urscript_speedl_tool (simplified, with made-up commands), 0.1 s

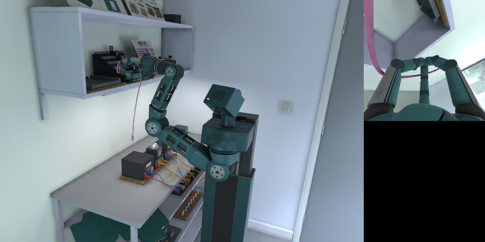R -260 125 1182, -100 8 -2, 5 37 -93, 5, tips 0 -7 149, 8 4 150, -14 8 152. Base. Camera 1671, 1 30 95, 100 -4 0

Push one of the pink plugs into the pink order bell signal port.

speedl(in_tool([0.166, -0.086, 0.069, 0.17, 0.40, -0.20]), a=5)
rq_move(255)
set_thumb([0.000, 0.000, 0.000])
set_index([0.000, 0.000, 0.000])
set_middle([0.000, 0.000, 0.000])
set_base([0.000, 0.000, 0.00])
